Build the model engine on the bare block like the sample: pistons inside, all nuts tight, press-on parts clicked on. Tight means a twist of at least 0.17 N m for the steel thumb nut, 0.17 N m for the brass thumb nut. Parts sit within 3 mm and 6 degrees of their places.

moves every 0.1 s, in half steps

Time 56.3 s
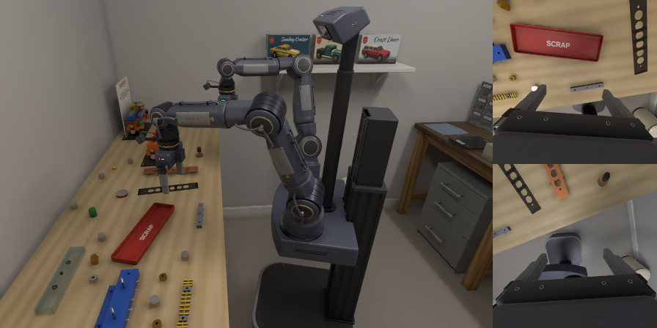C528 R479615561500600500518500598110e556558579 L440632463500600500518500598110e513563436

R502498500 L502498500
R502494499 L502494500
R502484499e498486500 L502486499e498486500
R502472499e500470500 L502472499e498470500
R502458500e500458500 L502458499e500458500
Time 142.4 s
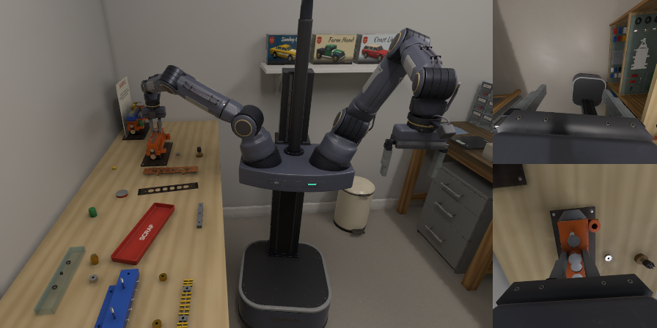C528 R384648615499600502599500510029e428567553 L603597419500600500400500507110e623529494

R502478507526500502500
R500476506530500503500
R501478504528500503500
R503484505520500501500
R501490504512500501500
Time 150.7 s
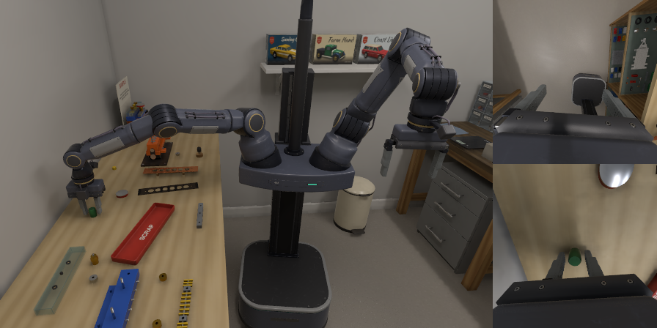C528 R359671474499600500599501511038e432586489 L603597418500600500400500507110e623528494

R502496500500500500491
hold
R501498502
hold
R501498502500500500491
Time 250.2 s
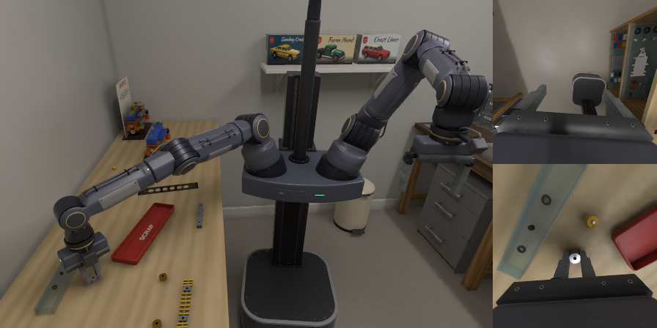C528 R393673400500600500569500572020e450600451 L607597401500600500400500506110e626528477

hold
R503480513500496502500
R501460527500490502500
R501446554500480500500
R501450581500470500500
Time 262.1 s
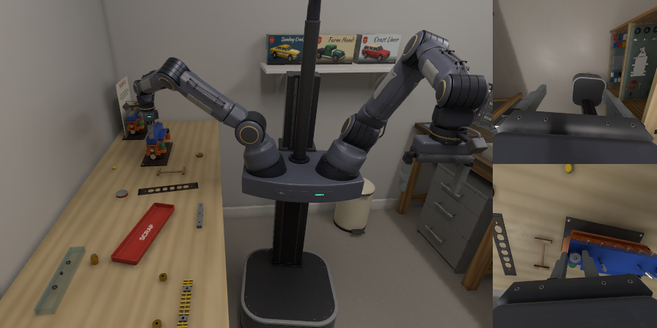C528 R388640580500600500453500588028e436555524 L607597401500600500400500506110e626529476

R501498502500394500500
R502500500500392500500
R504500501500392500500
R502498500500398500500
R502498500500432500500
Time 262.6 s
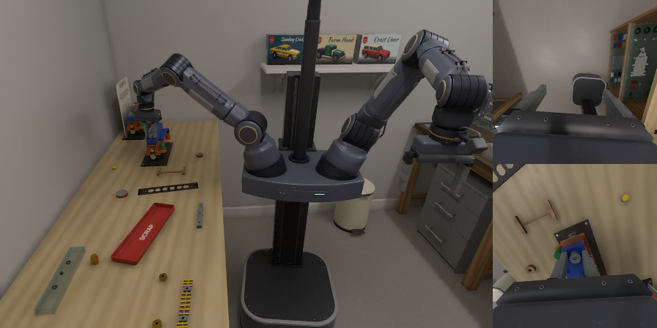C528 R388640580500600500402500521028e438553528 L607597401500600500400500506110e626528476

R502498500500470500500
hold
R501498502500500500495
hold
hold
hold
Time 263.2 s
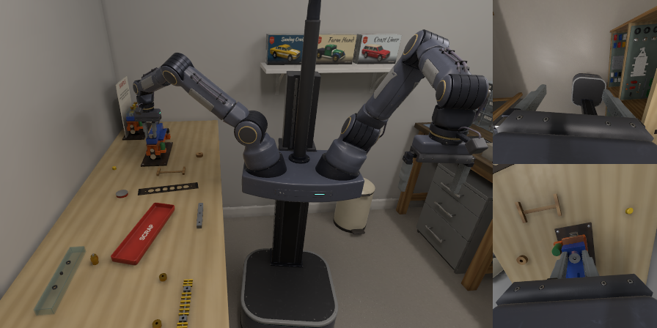C528 R387640580500600500400500499023e438552528 L607597401500600500400500506110e626528476

R504498501500502500495
hold
R502498500500500500495
hold
R502498500500504500495
R502498500500540500500
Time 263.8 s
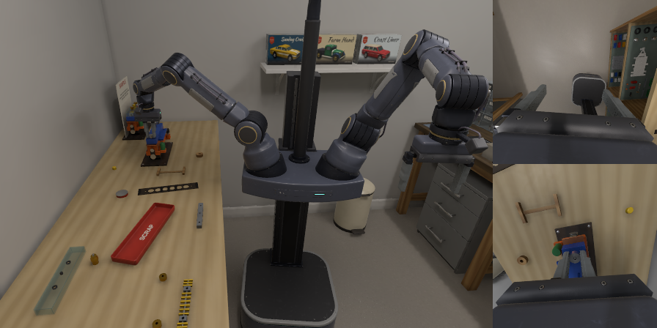C528 R388640580500600500400500500020e438552528 L607597401500600500400500506110e626528476

R502498500500580500500
R502498500500602502500
R502498500500606502500e488514483
R502498500500606500500
R502498500500608500500
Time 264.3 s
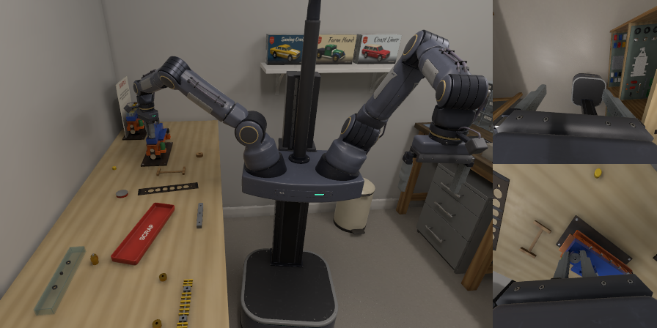C528 R387640581500600500435500576020e436555525 L607597401500600500400500506110e626529476

R504498501500606500500
R504498501500608500500
R504498501500610500500
R504498501500608500500
R504498499500608500500e488518483
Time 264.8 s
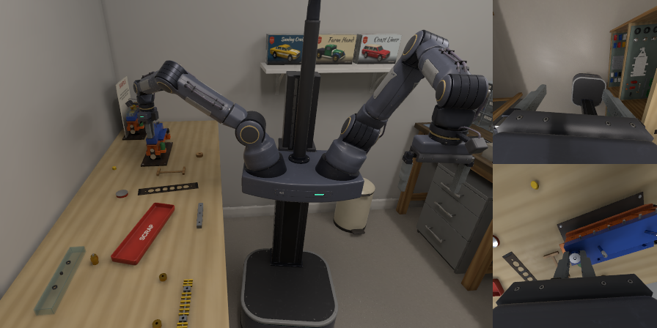C528 R387640581500600500525500597020e434558522 L607597401500600500400500506110e626529476

R504498499500608500500
R504498499500610500500
R502498499500608500500
R502498499500608500500
R502498499500606500500
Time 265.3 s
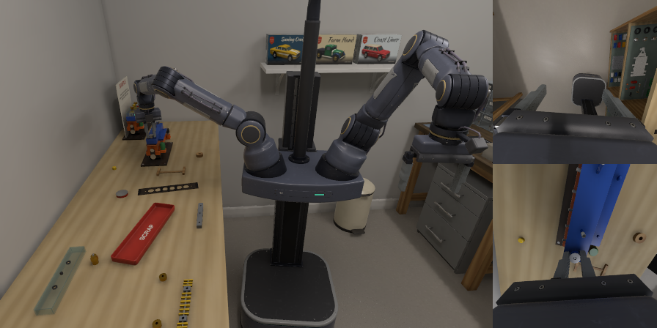C528 R388640581500600500594500533020e431562518 L607597401500600500400500506110e626529476

R502498499500606500500e487520486
R502498499500608500500
R502498499500606500500
R502498499500610500500
R502498499500610500500e490522489
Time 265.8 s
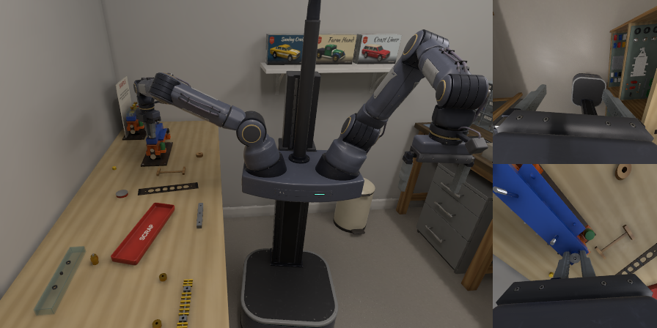C528 R388640581500600500581500441020e429567516 L607597401500600500400500506110e626528476

R502498499500608500500
R502498499500606500500
R502498499500608500500
R500498500500608500500e492520492
R500498500500604500500
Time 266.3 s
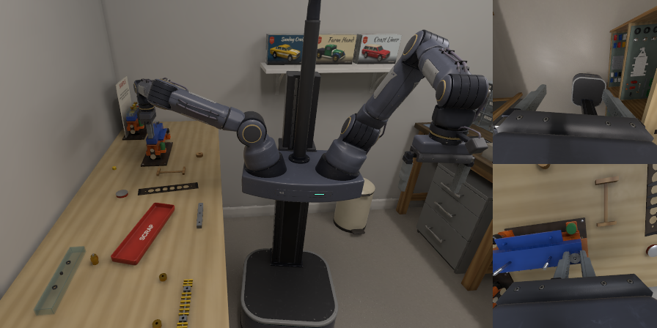C528 R388640581500600500496500400020e426572514 L607597401500600500400500506110e626528476

R500498500500566500500
R500498500500528500500
hold
hold
R502498500500498500510
R502498500500498500508
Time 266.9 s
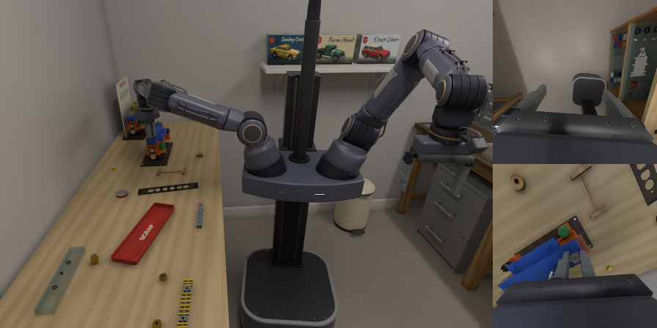C528 R388640581501600500466500406020e426573513 L607597401500600500400500506110e626528476

hold
hold
R502498500500496500500
R502498500500460500500
R501498502500420500500e505490503
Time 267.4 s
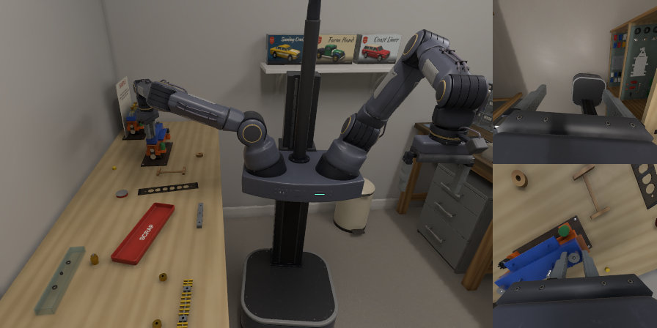C528 R387640580501600500477500403028e426572513 L607597401500600500400500506110e626528476

R503498503500398502500
R503498503500392502500
R504498501500392500500e507484506
R501498502500392500500
R502498500500392500500
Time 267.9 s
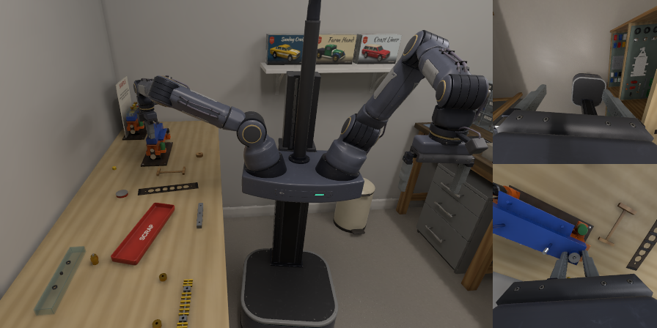C528 R388640580500600500566500425028e428568515 L607597401500600500400500506110e626529476

R501498502500390500500
R504498501500392500500e504488507
R502498500500392500500
R502498500500392500500
R501498502500390500500
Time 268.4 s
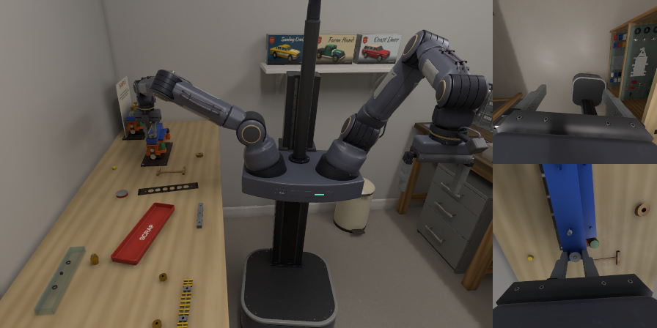C528 R388640580500600501599500513028e430563517 L607597401500600500400500506110e626529476

R503498503500392500500
R502498500500390500500
R502498500500392498500e506490510
R502498500500392500500
R502498500500392500500
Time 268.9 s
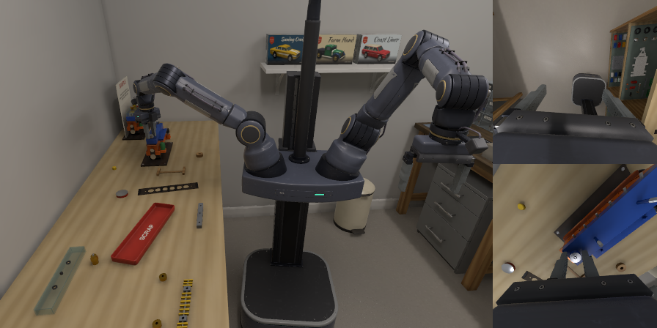C528 R387640580500600501544499590028e433559520 L607597401500600500400500506110e626529476

R504498501498392500500
R501498502500392500500
R501498502500392500500
R502500500500392500500
R502498500500392500500e506492510
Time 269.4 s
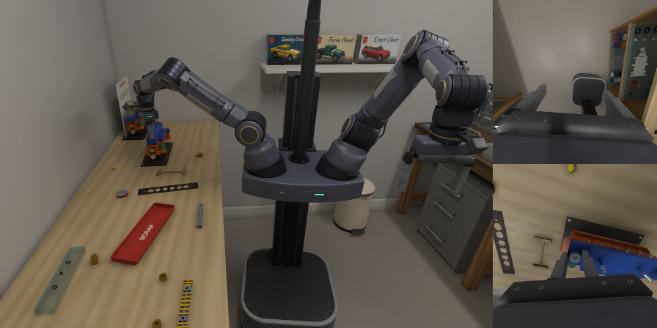C528 R387640580500600500450500587028e436555525 L607597401500600500400500506110e626529476

R504498501500390500500
R502500500500396500500
R501498502500432500500
R501498502500474500500
hold
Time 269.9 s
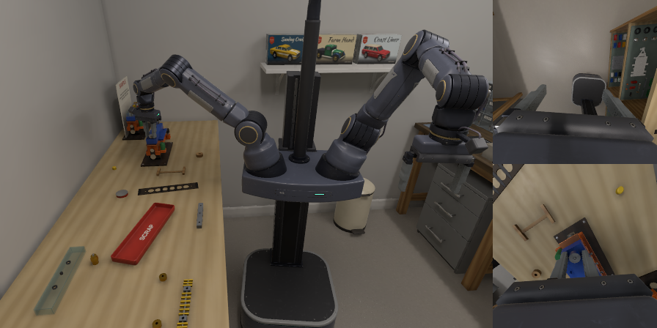C528 R387640581500600500406500533028e437554527 L607597401500600500400500506110e626529476

R502498500500500500495
R502498500
hold
hold
R502498500500500500495
hold
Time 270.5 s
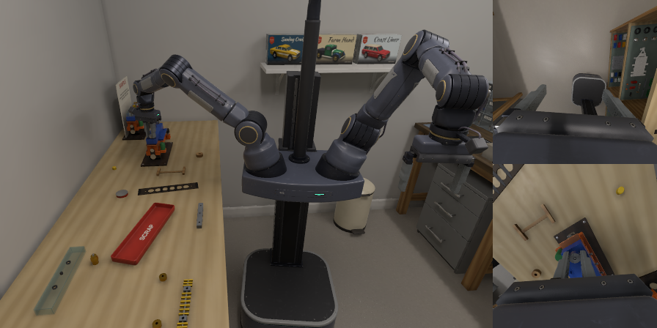C528 R388640580500600500406500533020e437554527 L607597401500600500400500506110e626529476

R502498500500500500495
hold
R502498500500506500495
R502498500500540500500
R502498500500578500500
R502498500500600500500
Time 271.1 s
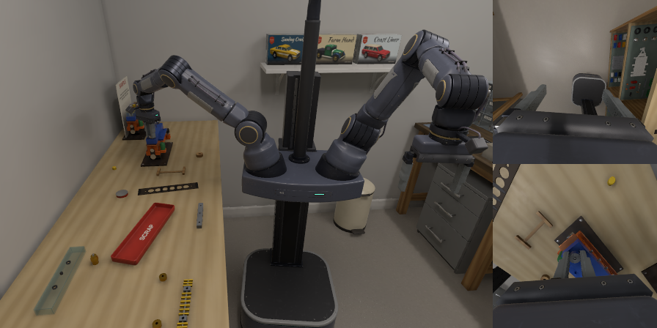C528 R387640580500600500419500558020e436554526 L607597401500600500400500506110e626529476

R504498501500606500500
R504498501500608500500
R504498501500608500500e488514481
R504498501502606500500
R504498501502606500500
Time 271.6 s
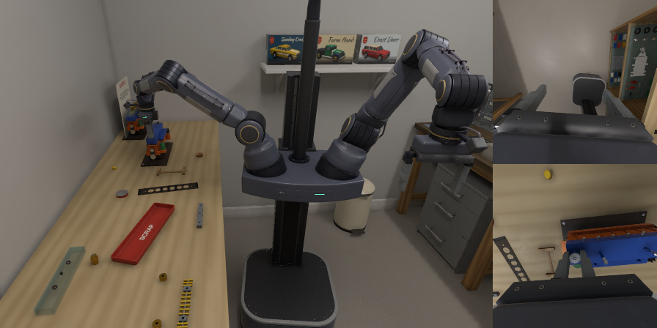C528 R387640581500600500501500600020e434558522 L607597401500600500400500506110e626528476

R504498499500608500500
R504498499500608500500
R504498499500608500500
R502498499500606500500e489520485
R502498499500606500500
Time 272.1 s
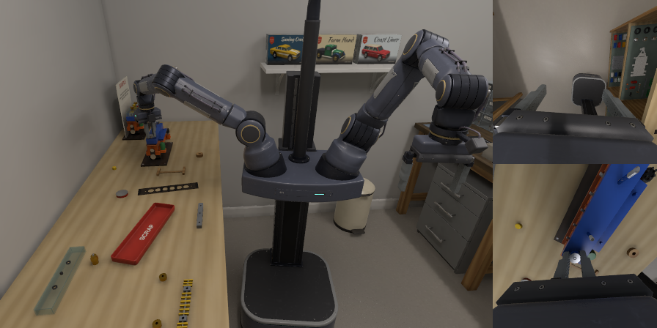C528 R387640581500600500583500556020e431561519 L607597401500600500400500506110e626528476

R502498499500608500500
R502498499500608500500
R502498499500608500500e489520487
R502498499500604500500
R502498499500606500500
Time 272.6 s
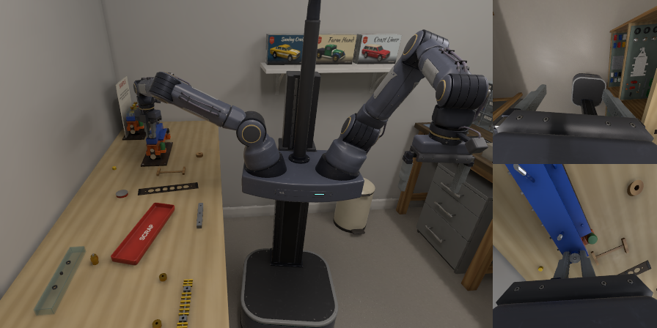C528 R388640581500600500593500464020e429566516 L607597401500600500400500506110e626528476

R502498499500608500500
R502498499500608500500e490522489
R502498499500606500500
R500498498500606500500
R500498498500606500500
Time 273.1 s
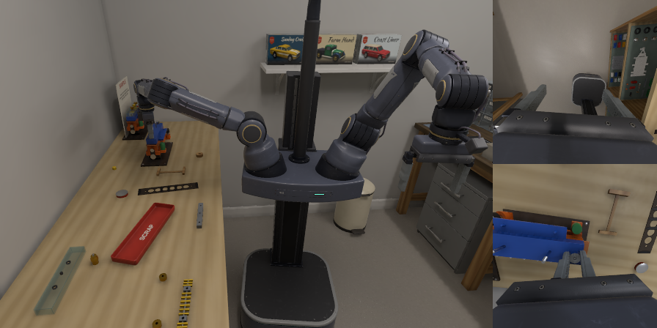C528 R388640581500600500532500405020e427571514 L607597401500600500400500506110e626529476

R500498500502604500500
R500498500502606500500e492520492
R500498500500600500500
R502496500500568500500
hold
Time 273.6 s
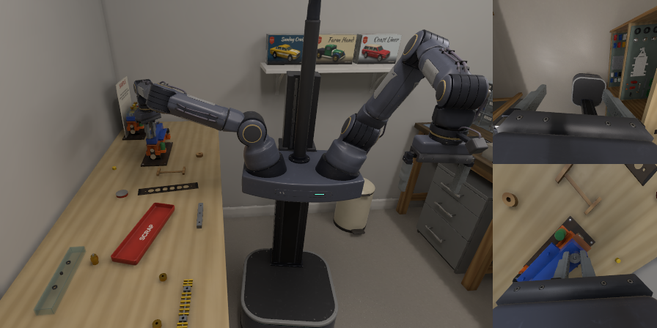C528 R388640581501600500441500419020e425574513 L607597401500600500400500506110e626528476

hold
hold
R502496500500500500510
R502496500500500500508
hold
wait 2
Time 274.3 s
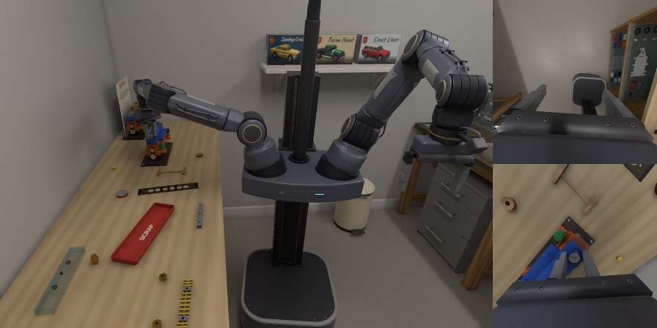C528 R388640580501600500440500420028e425574513 L607597401500600500400500506110e626528476

hold
R501500502500482500500
R501500502500440500500
R504498501500406502500e504488501
R504498501500394502500
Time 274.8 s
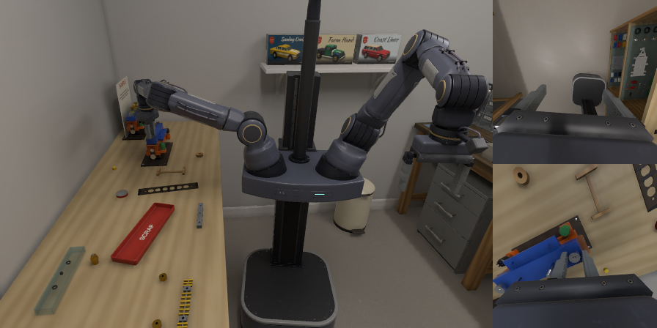C528 R388640580500600500483500402028e426573513 L607597401500600500400500506110e626528476

R502498500500392500500
R502498500500390500500
R502498500500394500500e507486506
R503498503500392500500
R501498502500392500500
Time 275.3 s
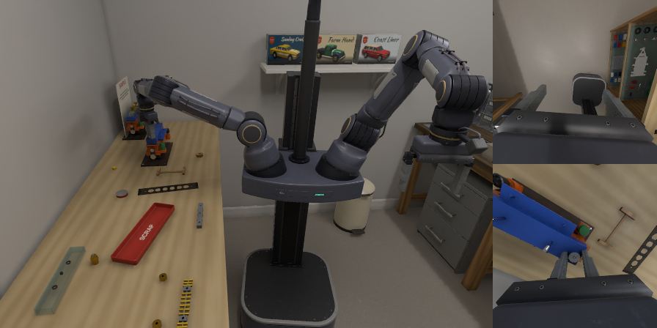C528 R388640580500600500573500431028e428568515 L607597401500600500400500506110e626529476

R503498503500390500500
R502498500500392500500e506486508
R502500500498392500500
R502498500500392500500
R503498503500392500500
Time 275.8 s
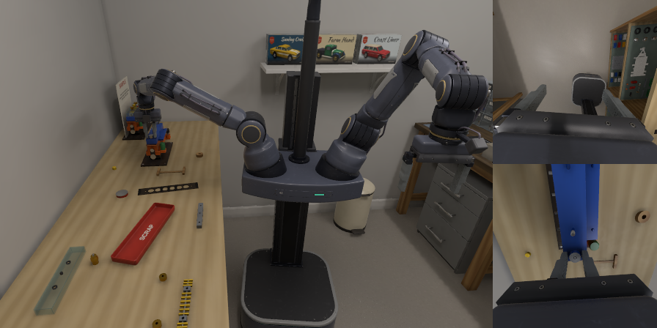C528 R388640581500600500599500512028e430564517 L607597401500600500400500506110e626529476

R502498500500392500500
R501498502500392500500e506488510
R502498500500394500500
R502498500500392500500
R502498500500392500500
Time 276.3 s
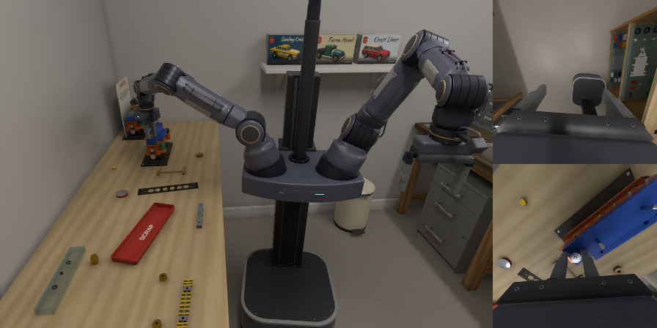C528 R387640580500600500536500593028e433559520 L607597401500600500400500506110e626528476

R503498503500390500500
R502498500500390500500
R502498500500394500500e508490510
R502500500500394498500
R501498502500392500500
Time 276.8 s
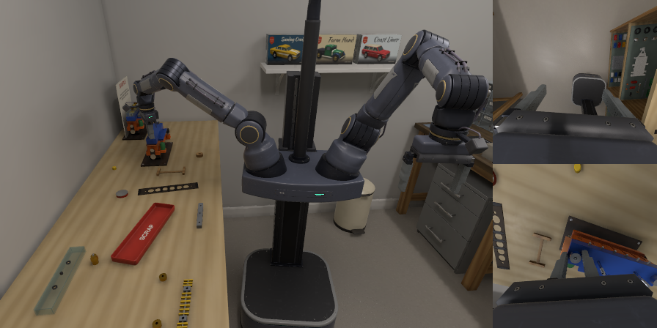C528 R388641580500600500442500582028e435556524 L607597401500600500400500506110e626529476

R501498502500392500500
R504498501500392500500
R504498501500390500500
R504498501500390500500
R502498500500412500500
